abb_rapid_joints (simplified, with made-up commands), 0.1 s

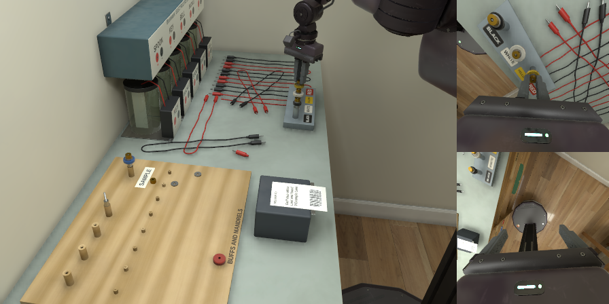R joints 158 23 -122 137 -43 41 -156, 300 -69 322, 0 0 -100, 0 -100 0, 110. L joints 99 11 -128 69 -58 20 -96, 576 97 94, 1 0 -100, 92 38 0, 13. Torso joints 824. Base. Camera -436 731 635, 76 -30 -58, -36 -93 1
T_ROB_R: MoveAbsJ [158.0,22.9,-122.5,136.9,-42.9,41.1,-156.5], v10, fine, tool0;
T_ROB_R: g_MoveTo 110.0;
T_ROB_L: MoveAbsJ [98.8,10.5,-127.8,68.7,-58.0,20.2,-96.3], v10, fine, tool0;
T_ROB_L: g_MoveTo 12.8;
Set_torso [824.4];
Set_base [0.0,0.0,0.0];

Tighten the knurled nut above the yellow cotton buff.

T_ROB_R: MoveAbsJ [158.1,23.0,-122.4,136.9,-42.9,41.2,-156.5], v20, fine, tool0;
T_ROB_L: MoveAbsJ [98.6,11.1,-127.1,69.0,-58.6,19.9,-124.8], v30, fine, tool0;
T_ROB_L: g_MoveTo 0.2;
Set_base [0.0,0.1,0.0];
